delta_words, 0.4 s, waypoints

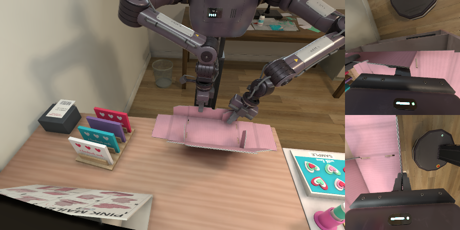R 119 590 625, 0 100 0, 15 0 99, 2. L 248 625 582, -39 92 5, 84 38 -39, 0. Base. Camera 1498, -1 71 71, 100 2 0

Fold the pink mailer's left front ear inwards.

R down 2 tipaway 0 close 2 L right 34 up 3 near 27 tipnear 5 cw 2 tipleft 4 open 1 B500500500
